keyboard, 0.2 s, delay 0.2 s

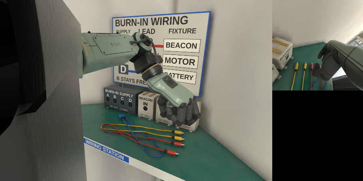R 133 246 483, 11 99 13, 76 0 -65, 11, tips 22 35 129, 24 78 131, 8 52 90, -14 48 80. Base. Camera 327, 1 28 96, 100 -2 0

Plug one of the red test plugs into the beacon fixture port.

> a5 f13 s1 e14
